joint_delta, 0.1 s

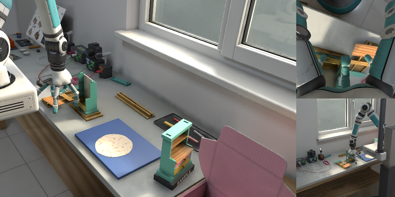R joints -37 31 134 0 15 -21, 349 215 830, 0 0 -100, 54 84 0, 125, tips 0 -120 127, 111 -36 130, 41 56 147, 13 -17 94, -66 -22 147. Torso joints 714. Base. Camera -51 -873 1461, 56 68 -47, 80 -60 7

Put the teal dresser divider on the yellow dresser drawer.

R465463494528549530501t500498498i500500500m500500500r500500500l499500500 B500500500
